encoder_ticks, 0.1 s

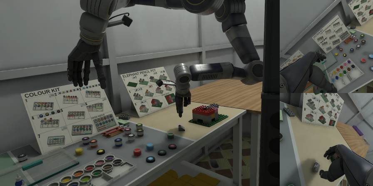R joints 38 -22 -74 97 -58 -98 99, 290 -90 93, 1 0 -100, 39 -92 1, 44, tips 15 17 124, 24 76 126, 6 76 125, -10 40 66, -21 39 59. L joints -2 102 102 113 -68 -98 -129, 363 400 330, 0 0 -100, -95 30 0, 96, tips 15 12 123, 21 -106 124, 4 -106 125, -13 -107 122, -28 -104 102. Torso joints 732. Base. Camera -95 856 422, 53 -82 -21, -85 -52 -9
2481,1803,1207,3157,1392,939,3169,44,15,17,124,24,76,126,6,76,125,-10,40,66,-21,39,59,2029,3210,3204,3337,1277,934,584,96,15,12,123,21,-106,124,4,-106,125,-13,-107,122,-28,-104,102,732,0,0,2048

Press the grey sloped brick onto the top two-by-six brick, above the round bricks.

2503,1803,1217,3085,1403,985,3223,44,14,16,124,24,76,126,6,77,125,-10,40,66,-21,39,59,2029,3209,3204,3337,1278,934,584,96,15,12,123,21,-106,124,4,-106,125,-13,-107,122,-28,-104,102,732,0,0,2048
